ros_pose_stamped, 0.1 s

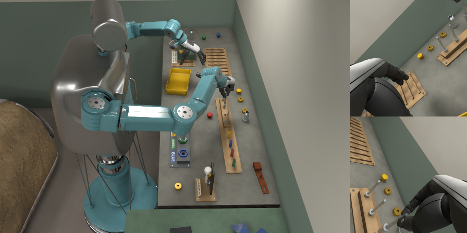R 579 123 163, 8 6 -100, 78 62 10, 0, tips 15 39 124, 16 56 125, 6 44 65. L 429 380 167, 0 0 -100, -100 0 0, 96, tips 15 12 123, 21 -106 124, 4 -106 125. Base. Camera 339 -998 1139, 0 71 -71, 100 -1 -1
right_pose: {position: {x: 0.5786, y: 0.1232, z: 0.1631}, orientation: {x: 0.436, y: 0.899, z: 0.043, w: 0.022}}
right_gripper: {position: 0.0000}
right_thumb: {thumb_x: 0.0151, thumb_y: 0.0390, thumb_z: 0.1244}
right_index: {index_x: 0.0160, index_y: 0.0564, index_z: 0.1254}
right_middle: {middle_x: 0.0064, middle_y: 0.0440, middle_z: 0.0646}
left_pose: {position: {x: 0.4294, y: 0.3805, z: 0.1675}, orientation: {x: 0.707, y: -0.707, z: 0.000, w: 0.000}}
left_gripper: {position: 0.0960}
left_thumb: {thumb_x: 0.0152, thumb_y: 0.0120, thumb_z: 0.1231}
left_index: {index_x: 0.0212, index_y: -0.1057, index_z: 0.1242}
left_middle: {middle_x: 0.0041, middle_y: -0.1062, middle_z: 0.1253}
base: {forward: 0.0000, left: 0.0000, turn_left: 0.000}

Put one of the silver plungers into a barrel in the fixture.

right_pose: {position: {x: 0.5453, y: 0.1208, z: 0.1981}, orientation: {x: 0.416, y: 0.908, z: 0.043, w: 0.021}}
right_thumb: {thumb_x: 0.0152, thumb_y: 0.0465, thumb_z: 0.1217}
right_index: {index_x: 0.0169, index_y: 0.0489, index_z: 0.1233}
right_middle: {middle_x: 0.0063, middle_y: 0.0439, middle_z: 0.0638}
left_pose: {position: {x: 0.4293, y: 0.3804, z: 0.1675}, orientation: {x: 0.707, y: -0.707, z: 0.000, w: 0.000}}
base: {forward: -0.0002, left: 0.0002, turn_left: 0.000}
